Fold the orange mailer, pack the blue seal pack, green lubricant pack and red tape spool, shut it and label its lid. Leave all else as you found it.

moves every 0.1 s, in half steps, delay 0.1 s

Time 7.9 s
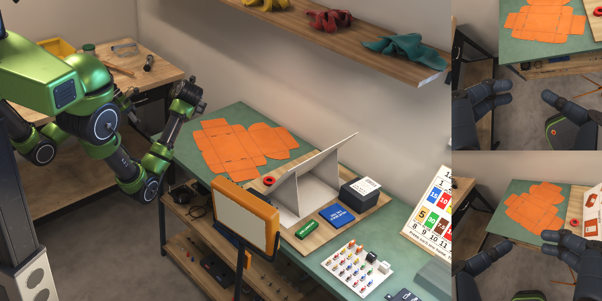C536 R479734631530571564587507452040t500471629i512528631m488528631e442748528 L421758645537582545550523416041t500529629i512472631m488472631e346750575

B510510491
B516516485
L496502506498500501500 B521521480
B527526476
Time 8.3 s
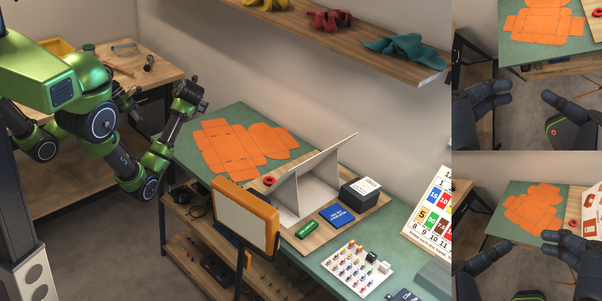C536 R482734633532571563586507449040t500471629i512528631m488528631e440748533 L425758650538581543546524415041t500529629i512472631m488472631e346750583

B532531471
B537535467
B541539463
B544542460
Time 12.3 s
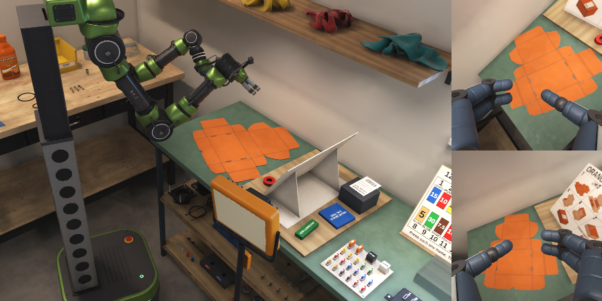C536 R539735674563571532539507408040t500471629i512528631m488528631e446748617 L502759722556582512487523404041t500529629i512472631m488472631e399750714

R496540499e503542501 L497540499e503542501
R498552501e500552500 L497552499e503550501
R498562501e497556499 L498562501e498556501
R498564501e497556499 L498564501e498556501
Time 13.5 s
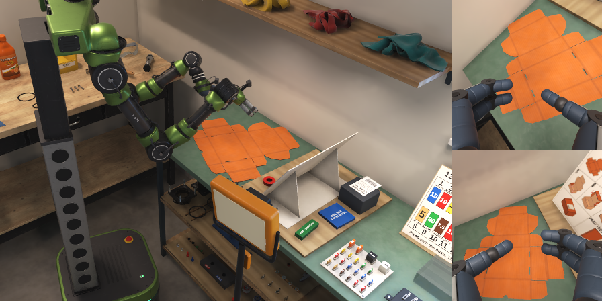C536 R539762674563571532539507408040t500471629i512528631m488528631e445774617 L502786721556582512487523404041t500529629i512472631m488472631e399776713

R496550499e503554501 L497550499e504554501
R497552499e503554501 L497552499e503554501
R498552501e503554501 L497552499e503554501
R498554501e503554501 L498554501e503554501
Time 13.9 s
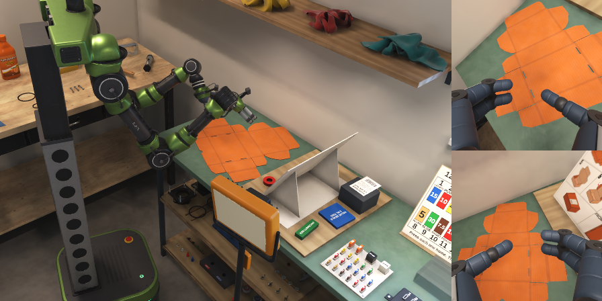C536 R539770674563571532539507408040t500471629i512528631m488528631e445783617 L502794721556582512487523404041t500529629i512472631m488472631e399785713

R498554501e503554501 L498554501e503554501
R497554499e503554501 L498554501e503554501
R497552499e503554501 L498552501e503554501
R497552499e503554501 L497552499e503554501
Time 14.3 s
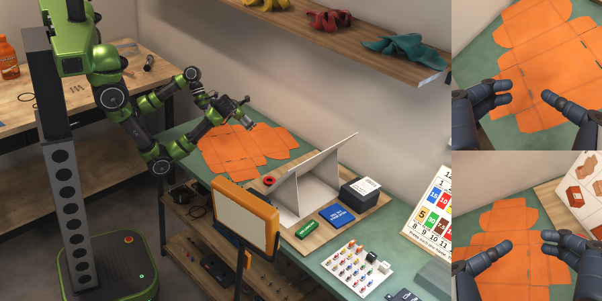C536 R539779674563571532539507408040t500471629i512528631m488528631e445792617 L502804721556582512487523404041t500529629i512472631m488472631e399794713

R497552499e503554501 L497552499e503554501
R498546501e505552503 L497546499e504554501
R498536501e509546503 L498538501e507548502
R498524501e508532504 L498524501e507534502
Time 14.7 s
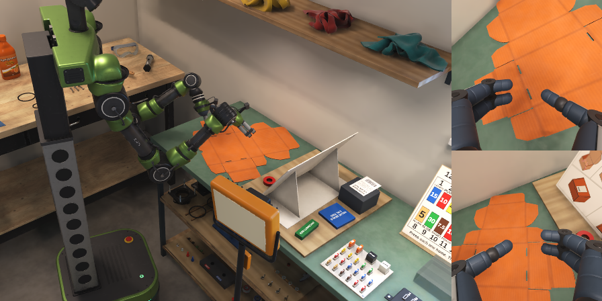C536 R539787674563571532539507408040t500471629i512528631m488528631e445801617 L502811721556582512487523404041t500529629i512472631m488472631e399803713

hold
hold
hold
R520534496495498518500t500502501i500497500m500497500 L529502531487488513500t500498500i500503500m500503500
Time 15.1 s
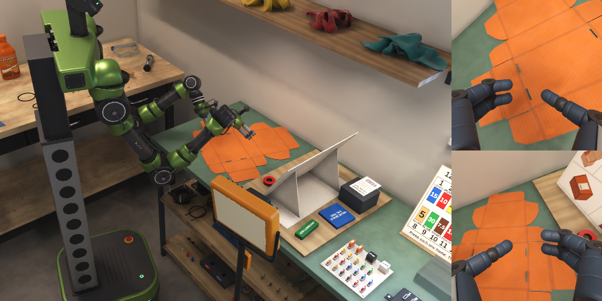C536 R539789675563571532539507408040t500471629i512528631m488528631e446803617 L502813721556582512487523404041t500529629i512472631m488472631e400805714

R543570490491498539500t500505501i500495500m500495500 L558504563475474525500t500495500i500505500m500505500
R563598488488498554500t500501500i500499499m500499499 L587510592466464536500
R570612488486498561500t500506497i500495498m500495498 L595516599462460540500t500495498i500504498m500504498
R564614490486496561500t500501500i500499500m500499500 L593526598460460540500t500499500i500501500m500501500
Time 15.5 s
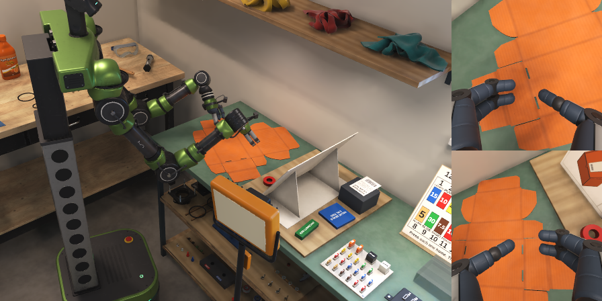C536 R547803673543586528538511408033t500475629i512525630m488525630e456797619 L513815733540591506501506400031t500524629i512477630m488477630e415795722

R553612489486496559500t500506498i500495499m500495499 L583532593462460540500
R537600490488496552500t500510495i500492497m500492497 L565544576467464534500
R525588494489498544500t500499501i500500501m500500501 L546552557472470530500
R518580496491498539500 L534562539475474525500
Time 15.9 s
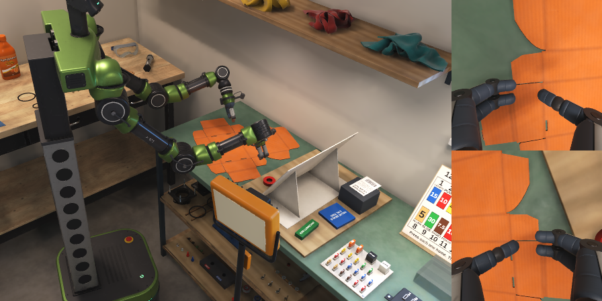C536 R554820672514597522536516408019t500482626i512519629m488519629e471786621 L525822746520598493522489403031t500525629i512477631m488477631e431778733

R510570497493498530500i500504502m500504502 L521560527481480519500
R503558497 L509554514
R497544499 L499542503
R496532499 L495532497500498500500
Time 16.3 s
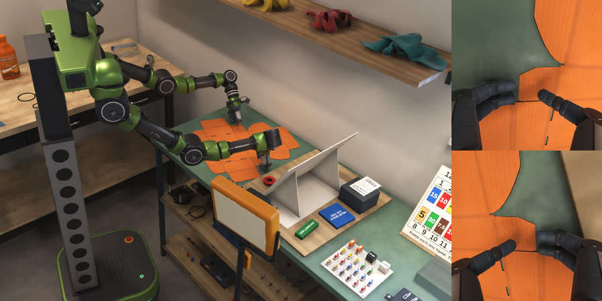C536 R556831671500598519534517408029t500476630i512522631m488522631e477779622 L528831750512598486531483407031t500525629i512477631m488477631e438766738

R496518499 L495518497
R496516501
R496514501m500502502 L496514495
Ri500501501m500503503
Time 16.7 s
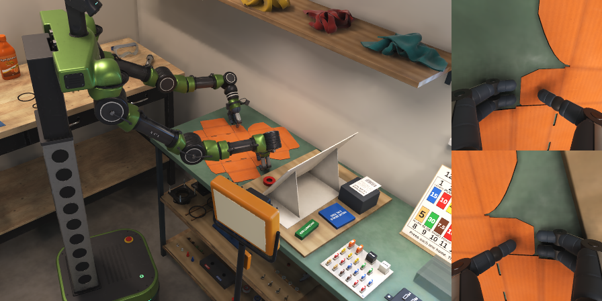C536 R556832671501598518534517408028t500476630i512522630m488521628e478778622 L528832750512598487532483407030t500525629i512477630m488478628e439763739

L496512495m500498503
Ri500502501m500504504 Li500500501m500498504
R497512503
R496508506m500505505 L499506490
R495504510i500502502 L501504485m500497505
R494504515m500505506 L502502480m500497505
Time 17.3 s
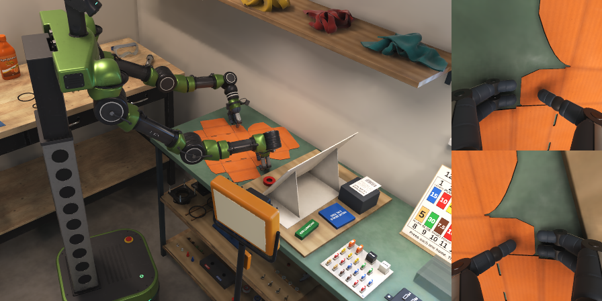C536 R555832671501598518534516408029t500476630i512523630m488522629e478778623 L528832750512598487532484407030t500525629i512477631m488478629e439763739

R492504515 L503504478
R494506513i500499500
R492504509i500499499 L500502487
R494490506m500500503 L497490490
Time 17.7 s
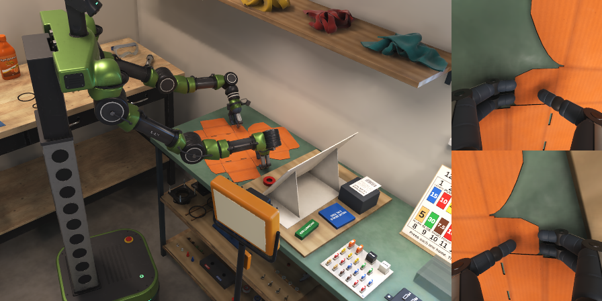C536 R555831673501598518534516407031t500476630i512524632m488526632e477778623 L529831748512598487532484407032t500525629i512476631m488476631e439764737

R494476508i500498499 L499474490i500501499
R493462511m500499502 L499460485m500501501
R490450516m500498499 L501450483m500502499
R488446521504500501500m500496498 L501446477497500499500m500504498
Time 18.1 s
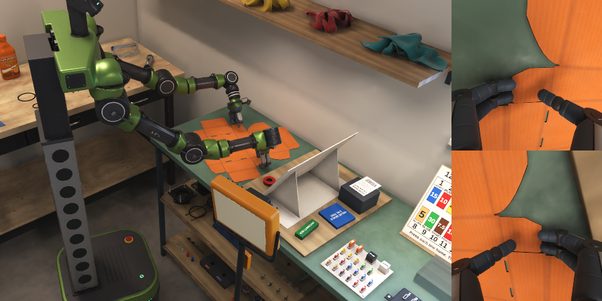C536 R555828674501598518534517408032t500476630i512523631m488528635e477779624 L530828746512598486532483407033t500525629i512477631m488472635e437767736

R486448528507500502500m500494497 L503448470493500498500m500506497
R485454532516500505500m500491496 L506454467484502495500m500508496
R484460535526498508500m500489495 L507462464474502492500m500510495
R485468537533498512500m500488495 L509470461467502488500m500511495
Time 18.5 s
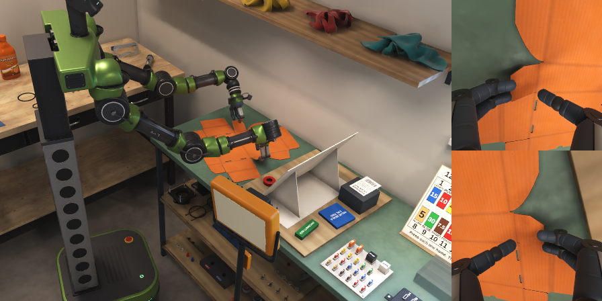C536 R553819678500597523534522408033t500476630i512523631m488530633e477778624 L531819743514597482531479407033t500525629i512477630m488471632e438767736

R483480539538498513500m500488496 L509480457464502486500m500510497
R480496542530498509500 L510496455471502488500
R479512545520500504500m500497500 L512510452482502489500i500499501m500502501
R479516551i500501500m500503502 L512516448m500497502
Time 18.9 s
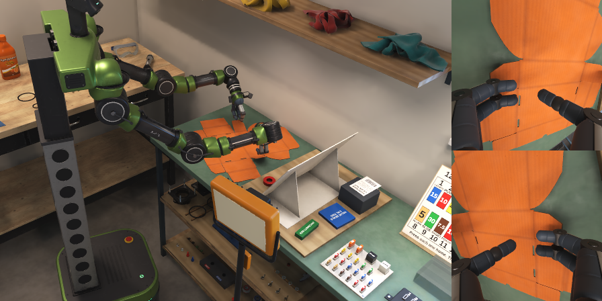C536 R551817685493592540533539414027t500476630i512522630m488518628e477778624 L533817736519592465528461412028t500525629i512477630m488482628e437767736

R476522554506500498500m500505502 L513520443m500496502
R477526554 L514526445
R479532547 L513534450499500498500m500498501
R486542534502500493500 L510542465502500493500
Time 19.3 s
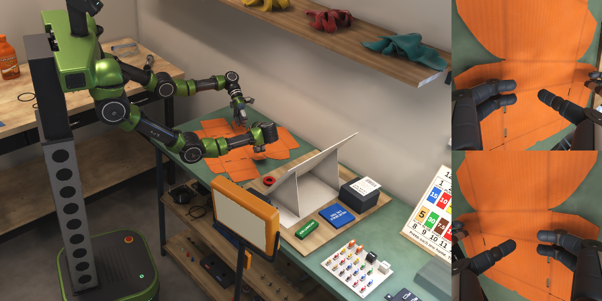C536 R548820693493590542534542416029t500476630i512523631m488522630e475779627 L536820727521590463527458413030t500525629i512477631m488478630e439768732

R490546522503500489500 L503546476503500489500
R491544511505500488500 L498542488503500489500
R493536504503500491500 L496534493503498491500
L495520497
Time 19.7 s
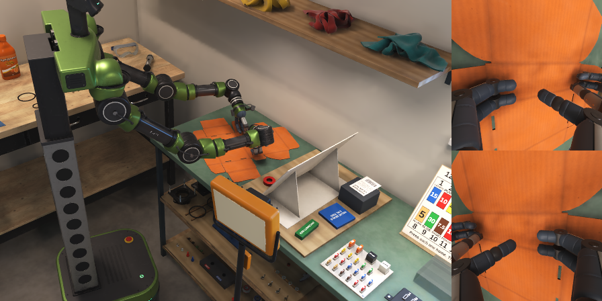C536 R546828697498590544536542416029t500476630i512523631m488523630e472782628 L538828723526590464524458413030t500525629i512477631m488478631e438770730

R497502499 L496504499
R497472499496500501500m500501501 L496472499503500503500
R499438498492502501500 L496438499506500506500
R501402496483504499500m500501501 L497402503514498510500m500499500
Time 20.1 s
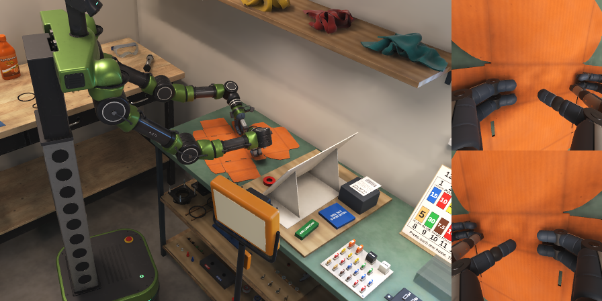C536 R546827697499590543536541416029t500476630i512523631m488522630e472782628 L537827723526590466525460412030t500525629i512477631m488478631e437772730

R493390485478504497500 L485390507519496513500
R471404457479502499500 L451402516518496511500
R448428424485502499500 L412428528513498508500
R429456399487502500500 L381456536510498505500
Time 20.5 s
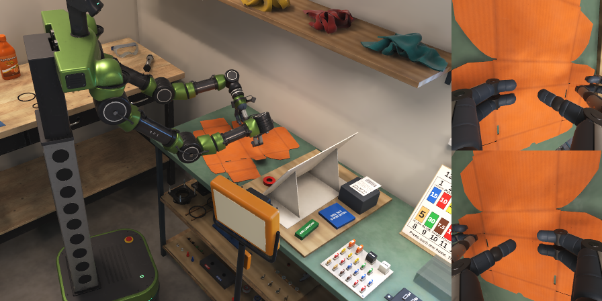C536 R545811693501594533535531412030t500476630i512523631m488523631e471784628 L534811725522594475528470409030t500525629i512477631m488477630e434776728

R418474390491502499500 L367476537508500506500
R412494390491500499500 L359496533508500506500
R407512394491500499500 L359512527508500506500
R405534401489500499500 L361534520508500506500
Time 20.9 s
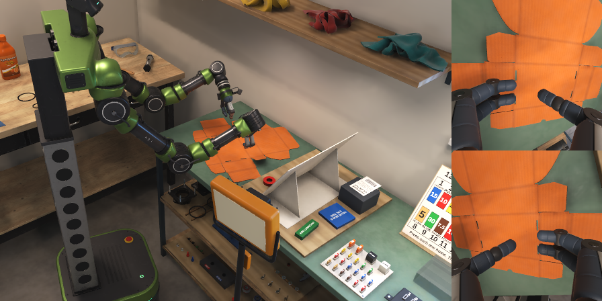C536 R532807676503596528535526410030t500476630i512523631m488523631e460795619 L513807731520596480529475408030t500525629i512477631m488477630e420790728

R405552407489500499500 L368550514506500506500
R406568417489500499500 L374568507506500506500
R409576428492500501500 L385576502506500506500
R423572445492500501500 L405574497506500504500
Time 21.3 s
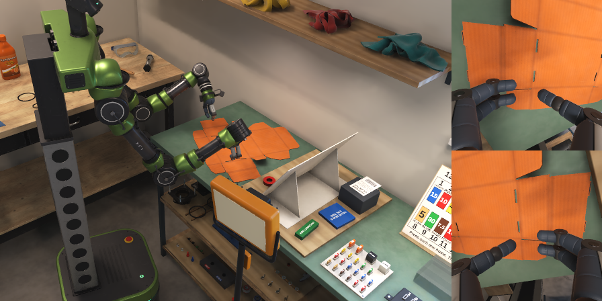C536 R517815661504597523535520408030t500476630i512523631m488523631e444804612 L492815733517597484530479407030t500525629i512477631m488477630e404801724

R443560460 L429560496506500504500
R465538478 L459538497
R484518488498500501500
L494506500
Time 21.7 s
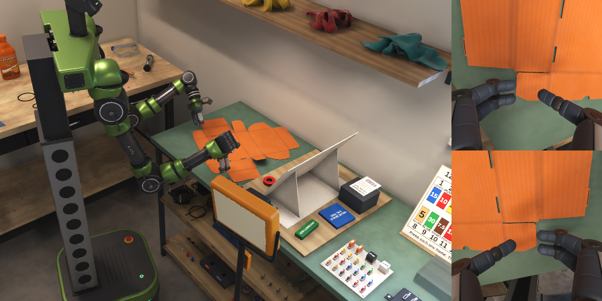C536 R508825655504598520535518408030t500476630i512523631m488523631e435808610 L481825733516598487531483406030t500525629i512477631m488477630e395805721

R497500499
hold
hold
R508470506503500501500 L509470501497500499500
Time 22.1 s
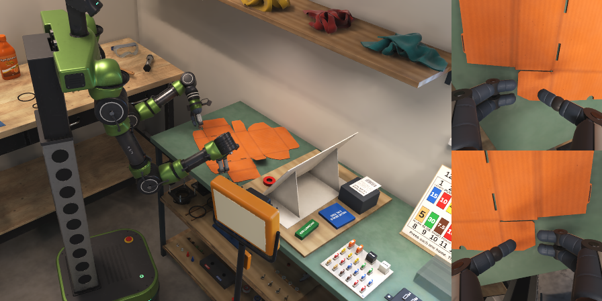C536 R508825654504598520535517408030t500476630i512523631m488523631e435808610 L481825733515598487531483406030t500525629i512477631m488477630e395805721

R527426512505500503500 L528426508495500497500
R559398527508500504500 L562398516491500499500
R589400542508498506500 L596398524489500499500
R615426555510498505500 L625426529489502499500
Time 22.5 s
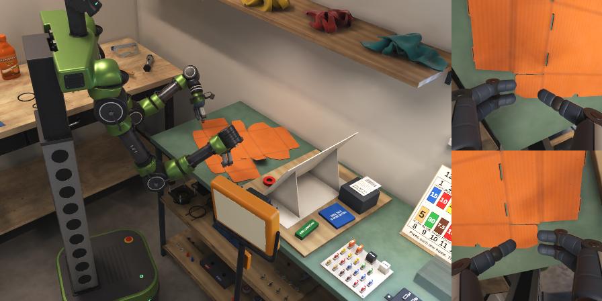C536 R516812658502597523534521408030t500476630i512523631m488523631e447803612 L489813735516597483531479407030t500525629i512477631m488477630e405800726

R632458564510498505500 L643456533489502497500
R637492565510500505500 L650492533489502497500
R637524565510500505500 L648524534489500497500
R617552557509500503500 L627552528491500497500
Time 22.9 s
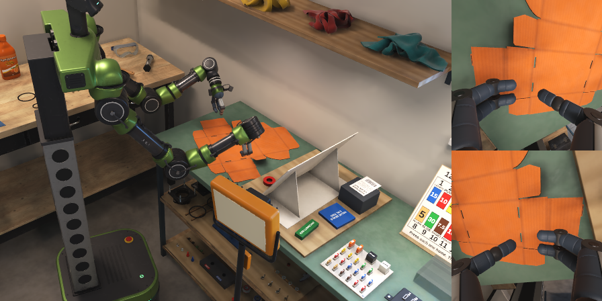C536 R538809669498596528534527410030t500476630i512523631m488523631e466790618 L513809740515596476530473408030t500525629i512477631m488477630e424784734

R592572544509500503500 L600572522492500496500
R569584532509500501500 L575584518492500496500
R547586523 L550586513494500496500
R529584512506500500500 L530584507494500496500
